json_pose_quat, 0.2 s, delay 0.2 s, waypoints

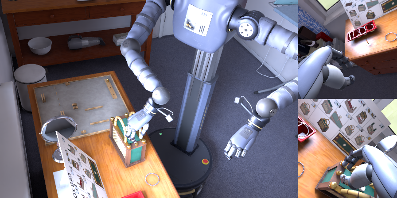R 579 49 179, -1 -2 -100, 93 -37 0, 19, tips 15 29 124, 24 64 125, 6 64 125, -10 40 66, -21 39 60. L 461 420 272, 0 0 -100, -98 17 0, 21, tips 15 -29 125, 24 -65 125, 6 -65 125, -10 -40 66, -21 -39 59. Base. Camera 1312 550 1202, -63 -40 -67, -60 79 9
{"right": {"position": [0.579, 0.049, 0.179], "rotation": [0.004, 0.828, 0.561, -0.009], "gripper": 0.019, "thumb": [0.015, 0.029, 0.124], "index": [0.024, 0.064, 0.125], "middle": [0.006, 0.064, 0.125], "ring": [-0.010, 0.040, 0.066], "little": [-0.021, 0.039, 0.060]}, "left": {"position": [0.461, 0.420, 0.272], "rotation": [0.001, -0.642, 0.766, -0.002], "gripper": 0.021, "thumb": [0.015, -0.029, 0.125], "index": [0.024, -0.065, 0.125], "middle": [0.006, -0.065, 0.125], "ring": [-0.010, -0.040, 0.066], "little": [-0.021, -0.039, 0.059]}, "base": [0.000, 0.000, 0.000]}

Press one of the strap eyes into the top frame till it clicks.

{"right": {"position": [0.579, 0.048, 0.180], "rotation": [0.000, 0.842, 0.540, -0.003], "gripper": 0.020, "ring": [-0.010, 0.040, 0.065], "little": [-0.021, 0.039, 0.059]}, "left": {"position": [0.461, 0.419, 0.272], "middle": [0.006, -0.065, 0.124], "ring": [-0.010, -0.040, 0.065]}}
